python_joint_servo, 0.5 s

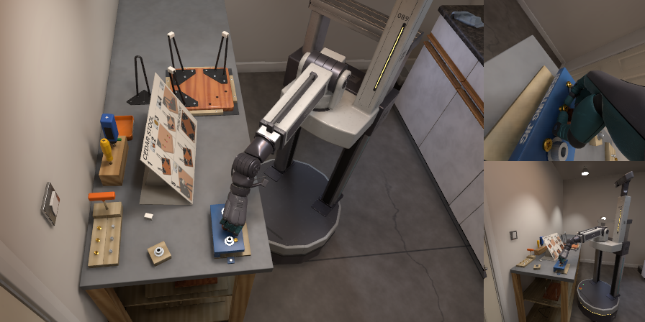R joints -5 81 17 16 -43 -54, 652 86 54, 23 -23 -95, 71 71 0, 0, tips 17 33 104, 19 59 104, 6 35 83, -8 30 75, -18 32 67. Torso joints 703. Base. Camera 1139 450 1192, -50 -36 -79, -65 76 7
arm.servo_j([-0.086, 1.420, 0.017, 0.284, -0.750, -0.947])
arm.gripper.move(0.000)
arm.move_thumb(0.017, 0.033, 0.104)
arm.move_index(0.019, 0.059, 0.104)
arm.move_middle(0.006, 0.035, 0.083)
arm.move_ring(-0.008, 0.030, 0.075)
arm.move_little(-0.018, 0.032, 0.067)
torso.move(0.703)
base.move(0.000, 0.000, 0.000)

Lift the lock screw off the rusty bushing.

arm.servo_j([-0.085, 1.438, 0.015, 0.280, -0.768, -0.941])
arm.move_thumb(0.017, 0.033, 0.103)
arm.move_index(0.019, 0.058, 0.103)
arm.move_middle(0.006, 0.035, 0.082)
arm.move_ring(-0.008, 0.030, 0.074)
arm.move_little(-0.017, 0.032, 0.068)
